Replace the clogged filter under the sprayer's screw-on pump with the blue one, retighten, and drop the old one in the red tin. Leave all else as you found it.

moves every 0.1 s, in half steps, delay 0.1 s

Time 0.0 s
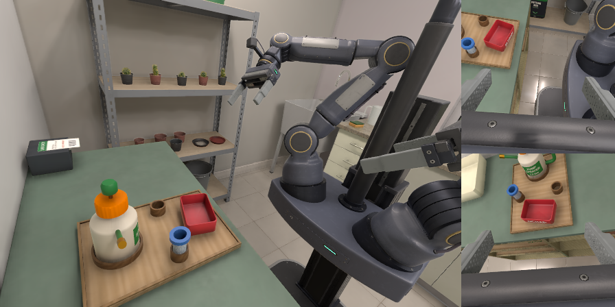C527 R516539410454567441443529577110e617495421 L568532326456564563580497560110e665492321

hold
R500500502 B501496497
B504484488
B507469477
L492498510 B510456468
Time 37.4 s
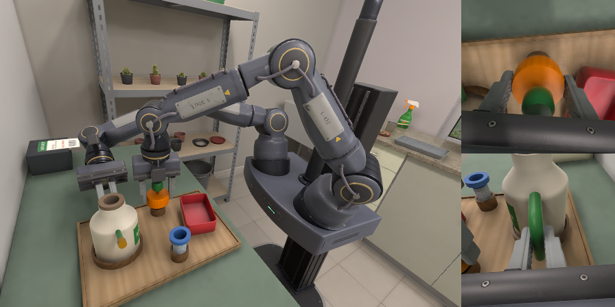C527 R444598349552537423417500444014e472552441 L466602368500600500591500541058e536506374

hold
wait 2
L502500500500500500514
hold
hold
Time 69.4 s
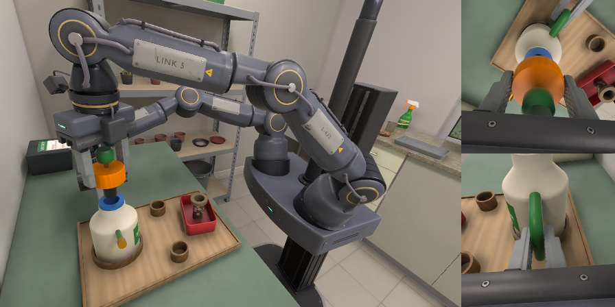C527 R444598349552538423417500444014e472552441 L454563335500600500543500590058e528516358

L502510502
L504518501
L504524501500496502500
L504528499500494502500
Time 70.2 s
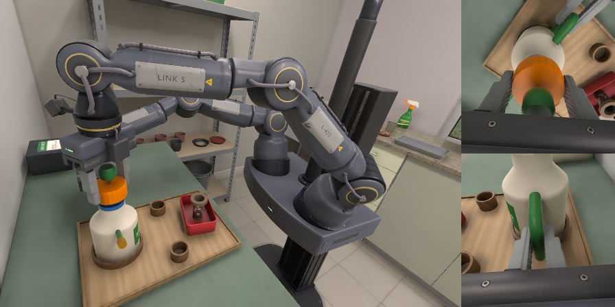C527 R444598349552537423417500444014e472552441 L453573335500600500535500594058e529515359

L504522499500490500500
L502514500
L502508500500498500500
L502504500
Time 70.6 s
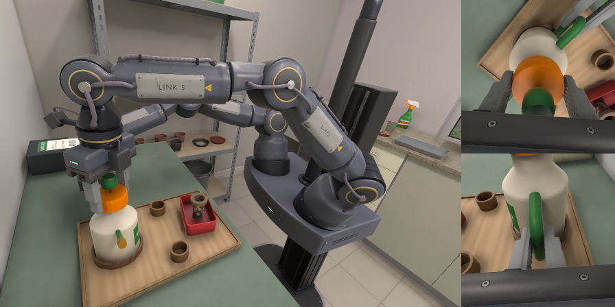C527 R444598349552537423417500444014e472552441 L453578335500600500529500596058e528515360

hold
L504500499
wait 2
L504500499498524500500
L504502499498552500500
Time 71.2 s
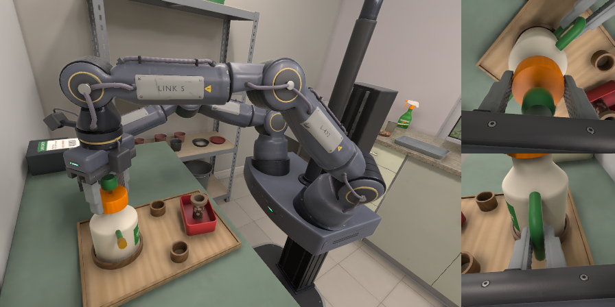C527 R444598349552537423417500444014e472552441 L453578335500600500530500595058e528515360

L504502499500584500500
L504502499500604500500
L504502499500612500500
L504502499500614502500
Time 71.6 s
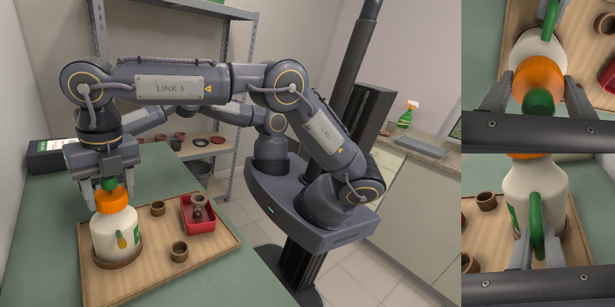C527 R444598349552537423417500444014e472552441 L453578335500600500580500561058e529515358

L504502499500616502500
L502502500500614500500
L502502500500614500500
L502502500500616502500
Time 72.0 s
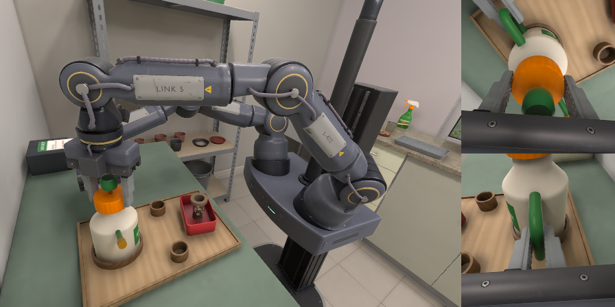C527 R444598349552537423417500444014e472552441 L453578335501600500599499483058e530515354

L502502500500616502500
L502502500502616500500
L502502500502616500500
L502502500502616500500
